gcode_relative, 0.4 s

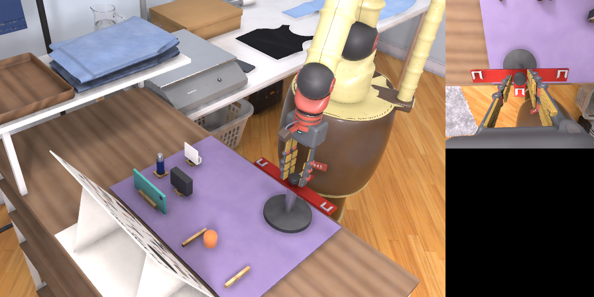R 467 -17 980, 1 0 -100, -35 -94 0, 38. Camera 1341 134 1741, -72 -30 -62, -42 91 5

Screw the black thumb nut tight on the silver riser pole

G91 G1 X-0.2 Y-0.1 Z-0.3 A-0.1 B0.1 C0.0 S20.8
